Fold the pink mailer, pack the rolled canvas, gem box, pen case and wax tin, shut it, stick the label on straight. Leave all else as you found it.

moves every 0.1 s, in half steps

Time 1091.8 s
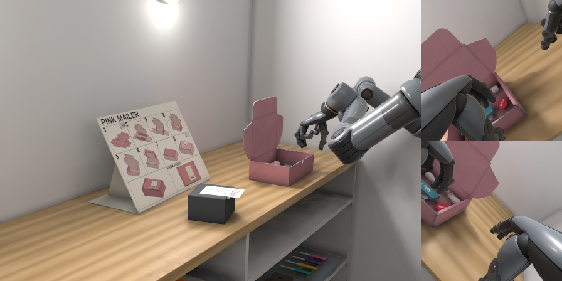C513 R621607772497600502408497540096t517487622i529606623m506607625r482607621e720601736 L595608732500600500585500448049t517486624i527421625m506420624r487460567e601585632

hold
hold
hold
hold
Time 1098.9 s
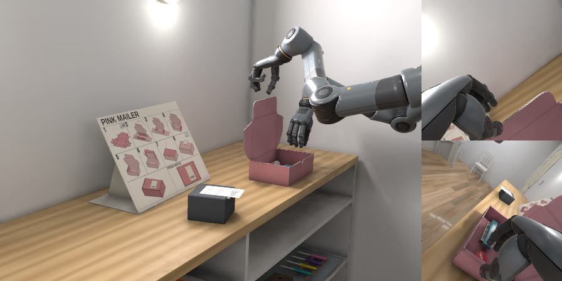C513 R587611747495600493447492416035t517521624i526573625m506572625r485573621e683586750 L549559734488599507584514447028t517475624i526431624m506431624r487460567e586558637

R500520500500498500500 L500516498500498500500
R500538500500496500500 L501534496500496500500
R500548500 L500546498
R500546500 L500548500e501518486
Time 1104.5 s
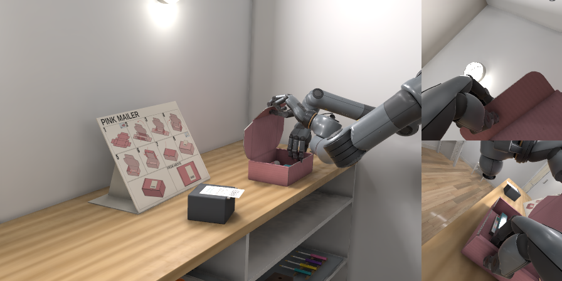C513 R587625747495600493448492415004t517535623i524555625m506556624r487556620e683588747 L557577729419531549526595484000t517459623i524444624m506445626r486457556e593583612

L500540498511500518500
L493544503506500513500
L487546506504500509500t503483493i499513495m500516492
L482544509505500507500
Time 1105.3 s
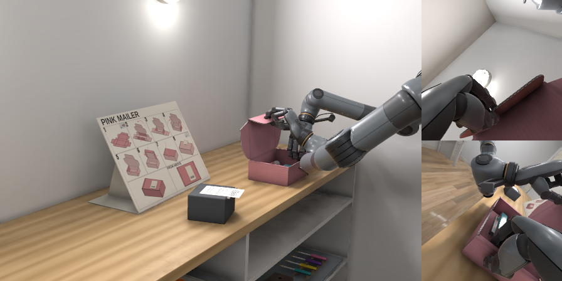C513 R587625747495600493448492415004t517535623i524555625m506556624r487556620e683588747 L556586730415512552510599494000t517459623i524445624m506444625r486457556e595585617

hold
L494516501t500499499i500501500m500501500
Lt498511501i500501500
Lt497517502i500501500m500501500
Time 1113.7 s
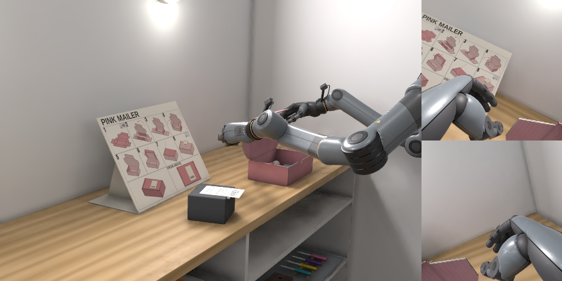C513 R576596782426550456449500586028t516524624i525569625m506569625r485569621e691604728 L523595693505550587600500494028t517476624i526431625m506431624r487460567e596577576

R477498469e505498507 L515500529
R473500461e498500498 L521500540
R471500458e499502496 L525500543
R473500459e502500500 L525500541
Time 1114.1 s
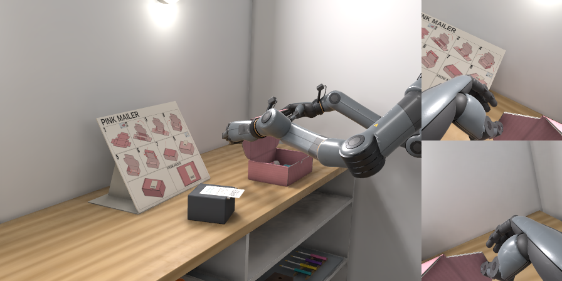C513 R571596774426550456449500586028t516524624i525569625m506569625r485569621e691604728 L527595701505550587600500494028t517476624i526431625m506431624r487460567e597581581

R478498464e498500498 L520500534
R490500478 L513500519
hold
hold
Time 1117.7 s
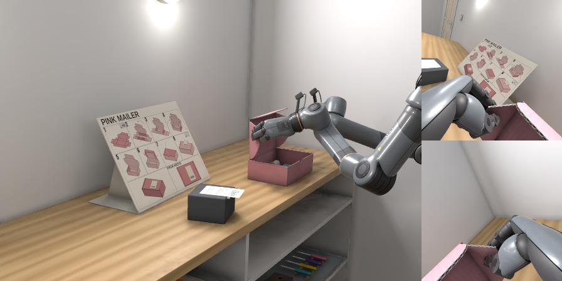C513 R573595759415550517519500598000t517537622i524550624m506551623r487553620e691607717 L542594707446550567578500563000t517464623i524450624m506450623r487459557e615602611

R498498489500500500500i498480490 Li499516492m500511494r500499499
hold
hold
Rt504527487i499482491m500494497r500499500 Lt504473488i499514493m500508496r500499499e491496496
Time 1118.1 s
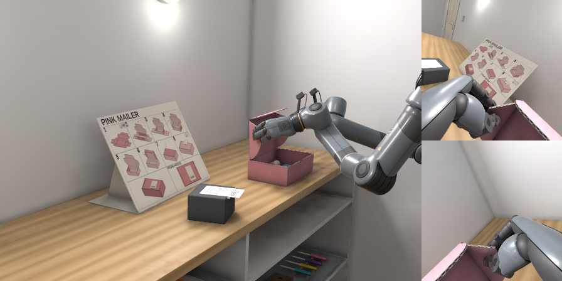C513 R573595759415550517520500598000t517536623i524549624m506551623r487553620e691607717 L542595707445550567577500564000t517464623i524450624m506450622r487458557e616602612

R498500498t504523490i499485493m500495498r500500501 Lt503477490i499512494m500506497e466482484
Rt503520492i499486494m500496499r500501501 Lt503480492i499511495m500504498e443466476
Rt503518493i499488494m500497499 L501500504t503482494i499510496m500503499e436456472
Rt503516494i499488495r500499500 Lt502484494i499509496m500503499e438452475
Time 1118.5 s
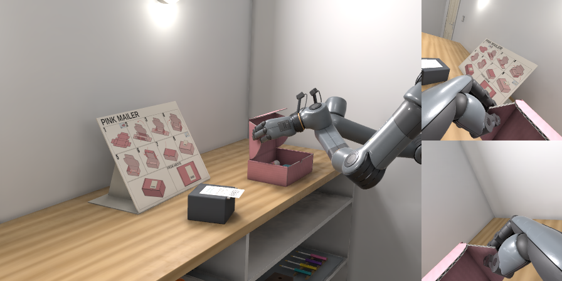C513 R573595759415550517520500598000t517536623i524550625m506551624r487554621e691607717 L542595707445550567577500564000t517464623i524450624m506449623r486457556e606596607

Rt503514495m500497499r500498499 Lt502485495i499510496m500502499e439446479
Ri499489495 Lt502486495e440442481
R496498491t502513496i499487495m500498499e499498508 L505500507t502487496m500502499e451448491
R491498480i499488495e497494518 L511500516e472468507
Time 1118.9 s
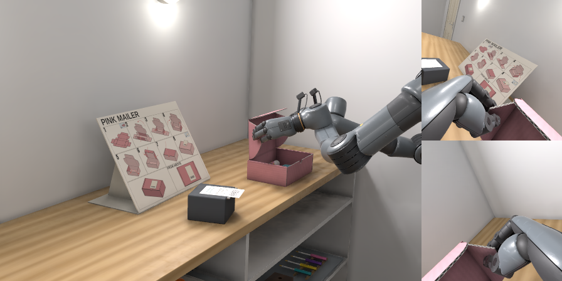C513 R573595758415550517520500598000t517536623i524550625m506551624r487552620e691607717 L543595708445550567577500564000t517464623i524449625m506449623r486457556e594585604

R487498473t502512496e495490526 L518500524t501488496i499510496e491488519
R483500472498496500500i499489495m500499499e492488531 L519500528500504500500i499509496m500501500e498498522
R485502473498494500500m500499499e494492523 L519502528500506500500e497498518
R489506472e501498508 L520506522t500489496e494494509
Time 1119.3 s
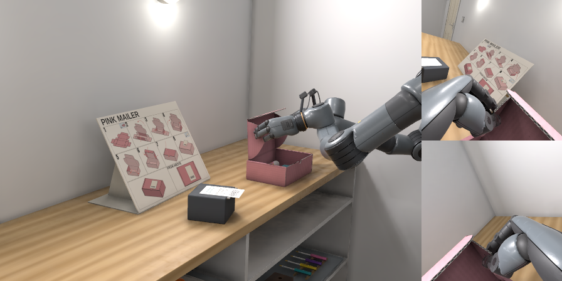C513 R571595754415550518520500598000t518535624i524551625m506550623r487552620e690605723 L545594711444549567577501564002t519464623i524444626m506447624r486457556e593583607

R497508471500494500500t500513495 L524510512t499490496e502502502
R507512473500492502500 L528516505500508498500e511514494
R512516476 L531520499502508498500e519522487
R512518476 L531522499e525530486
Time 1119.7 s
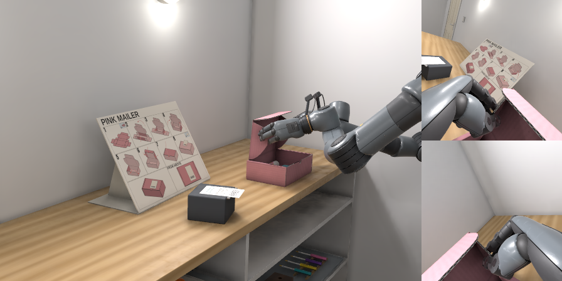C513 R575597750414548517520500598002t517534623i524554626m506551623r487552620e693606722 L550596710444548567577501564004t518464623i525441627m506445625r486457556e595586606

R512520476500494500500 L529524499e532534490
R512524478500494502500 L527526499500508498500e537536488
R510526479 L525528498502506500500e537534486
R510528479498494502500t501513496m500500501e525510484 L524530500502506500500t500490497i498518494e539534489
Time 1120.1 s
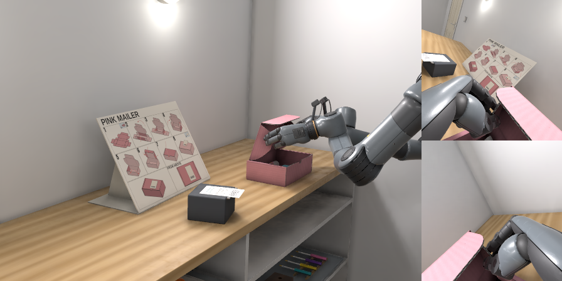C513 R579600747413546518520499598002t516533623i524554626m506550623r487552620e699608720 L555600707443546568577501564004t518464623i525441627m506447625r486457556e602593604

R509530481498494502500e526510478 L522532500502506500500e541532487
R509530485498494502500m500499499e527506485 L521534498502506498500e541530485
R508532487 L517534497502506498500e541528485
R508532491500494500500 L515534497502506500500t499491497m500501499e535522484
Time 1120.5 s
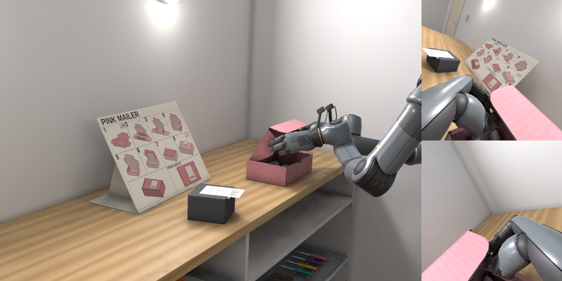C513 R583604745412543518520500598002t516533623i524554626m506550623r487552620e705610717 L558604705443544570577500563003t518464623i525441627m506448624r486457556e611599601

R507532493500494500500 L513536494e529516483
R509532496 L509536494502506500500m500504498e531516483
R505526497498496500500 L507528495e529514487
R499516496t503513497 L504518501
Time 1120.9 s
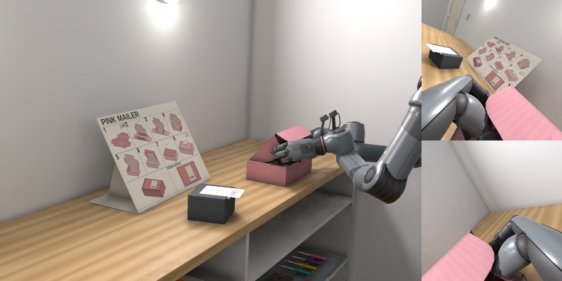C513 R585610745411542518519500598001t515533623i524552625m506550622r487552620e709610717 L560609702443542571578500562002t517465623i524443626m506449623r486457556e618603598

hold
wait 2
Lt500495499i499508497m500501499
Lt500499500i500501500m500500501
Lt500501500i500499500m500499500
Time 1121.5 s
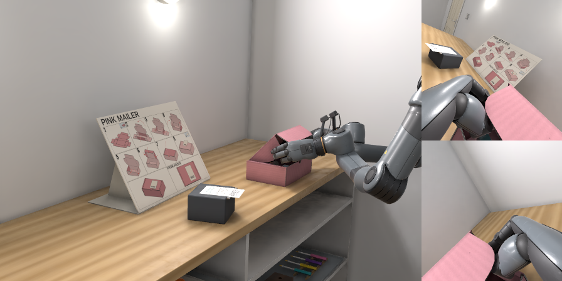C513 R586610745411542518519500598001t516533624i524552625m506550622r487552620e710610717 L560610703443541571578500562003t517466623i524442627m506449623r486457556e618603598

Lt500501500i500499500m500498500
R494506497 Lt500502499i500500499m500497499
Rt504513496i499488495 Lt500503500i500499499m500496500
Lt500510500i501490499m500488501r500501504
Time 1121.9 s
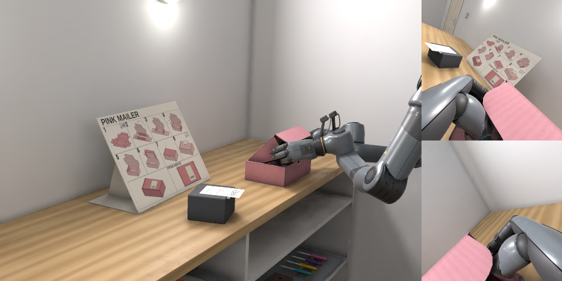C513 R585610745411542517519500598000t516534623i524551625m506550622r487552620e710610717 L560610703444542571579500562009t517468623i525438627m506447623r486457556e618603598

Lt500514501i501487498m500483502r500501505
Li502484497m500484501r500501505
Ri499486494m500499500 Lt500506500i501490496m500490501r500501506
Lt500501500m500495500r500501505
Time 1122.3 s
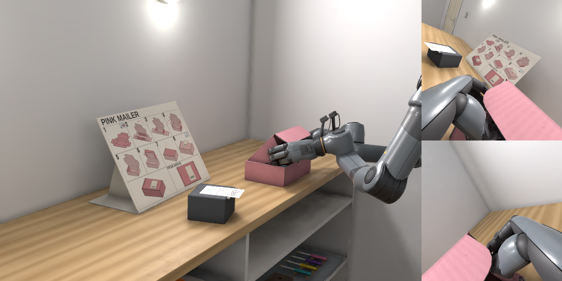C513 R585610745411542517519500598000t517535623i524552625m506550623r487552620e710610717 L560610703445542572579500561038t517480624i526422624m506429624r487459562e618603598

Lt500499500i500503500m500497500r500501505
Li499505502
Li499506502
L501500496
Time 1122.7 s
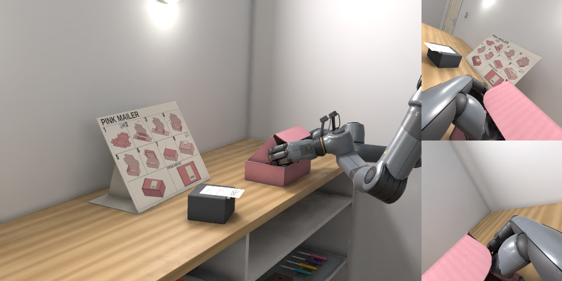C513 R585610745411542517519500598000t517535623i524551625m506550623r487552620e710610717 L560610703445542572579500561038t517480624i526424624m506426624r487460567e618603598

L506498489500504500500i500504501m500501500
L514496480498508498500i500504500
L520494469498512498500i500504500
L520490459496512497500
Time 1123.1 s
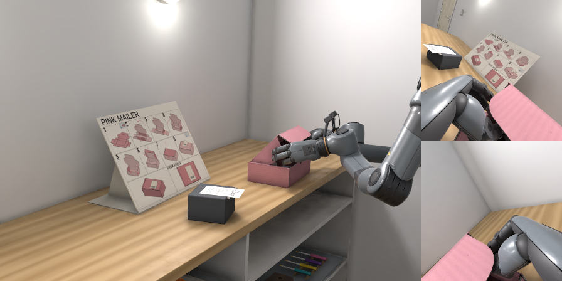C513 R585610744411542516518500598000t517535623i524551625m506550623r487552620e710610717 L564609697450544575583500556036t517480624i526427625m506427624r487460567e619603591

L517484452494512497500i500503500
Rt502511497 L510476447489514492500i500501500e493476436
L498466441482514489500i500499500e483466436
L493458450471514493500i500498500e474462455
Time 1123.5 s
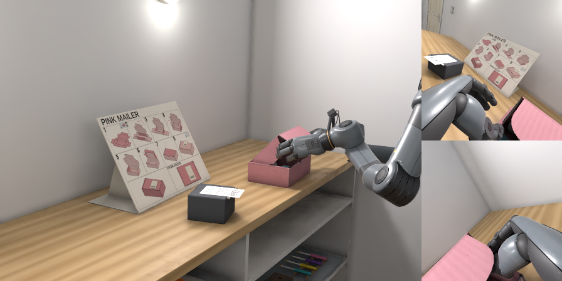C513 R585610744411542516518500598000t517534623i524550625m506550623r487552620e710610717 L565604685460555574588500547035t517480624i526428625m506427624r487460567e618598577

L497458473461518501500e461462481
L498460498456522508500e449466503
L498462514453524514500e443468522
L498462520450524515500e441468532
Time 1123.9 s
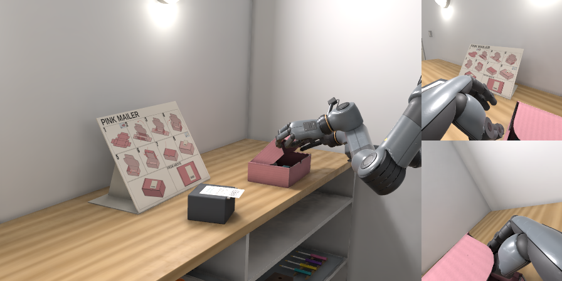C513 R585611744411542516518500598000t517534623i524550625m506550623r487552620e710610717 L565596685467575558594520528036t517479624i526427625m506427624r487460567e608590576

L500464520449524515500e443466536
L502466521450526515500e446464539
L502466523450526515500e448462539
L502466523450526515500e451460544
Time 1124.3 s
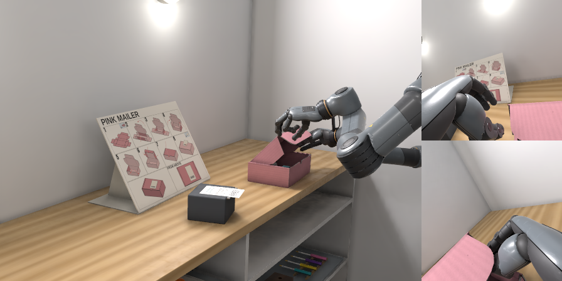C513 R585611744411542516518500598000t517534623i524550625m506550623r487552620e710610717 L566590688466587536594535503036t517479624i526427625m506427624r487460567e596582585

Rt501511497m500500501 L502464525450526515500e455458547
L500470533454524508500
L500478545461524493500
L499488561468522476500
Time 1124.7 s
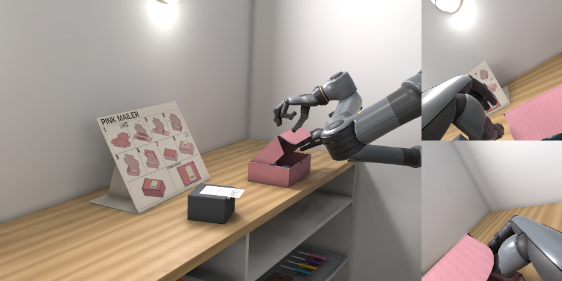C513 R585611744411542516518500598000t517534623i524550625m506550624r487552620e710610717 L566583696469595509590532470036t517479624i526427625m506427624r487460567e587574596

L496492579475520461500
L496496591478520451500
L495498595479520449500
L496500593481518450500e499456608
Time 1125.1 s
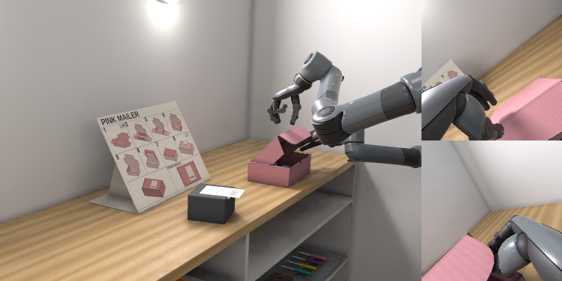C513 R585611744411542516518500598000t517534623i524550625m506550624r487552620e710610717 L567583715504600493589493454036t517479624i526427625m506427624r487460567e585569619

L497500593481518450500
L497500573485514461500
L500500536
hold
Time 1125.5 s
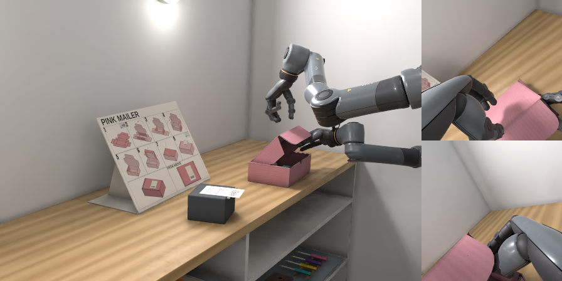C513 R585611745411542516518500598000t517534624i524550625m506550624r487552620e710610717 L567583727525595482580469449036t517479624i526427625m506427624r487460567e586560637

hold
hold
Ri499488495m500499499
hold
